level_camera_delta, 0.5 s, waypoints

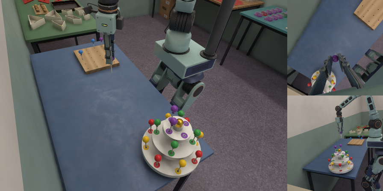R -108 398 618, -2 100 1, 13 -1 99, 24. Base. Camera 701, 5 70 71, 100 -7 0

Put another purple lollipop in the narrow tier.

R630460362500501500496 B500500500
